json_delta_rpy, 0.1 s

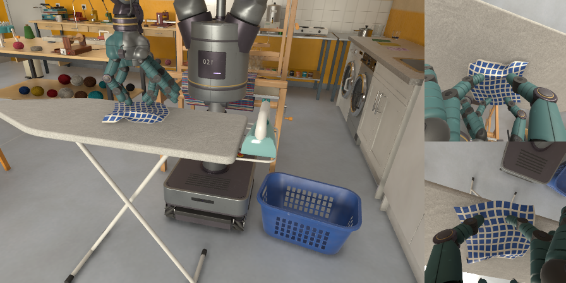R 529 -243 908, 0 0 -100, -31 95 0, 60, tips 0 -46 232, 37 165 206, 0 42 235, -37 159 211. L 687 -182 986, 0 1 -100, 29 -96 -1, 60, tips 0 46 232, 37 -161 210, 0 -43 235, -37 -164 206. Camera 1642 345 1340, -87 -19 -46, -23 97 3

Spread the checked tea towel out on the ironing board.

{"right": {"position": {"x": -0.1, "y": -0.1, "z": 0.0}, "middle": {"middle_x": 0.0, "middle_y": 1.2, "middle_z": -0.1}}, "left": {"position": {"x": -5.8, "y": -3.9, "z": -5.3}}}
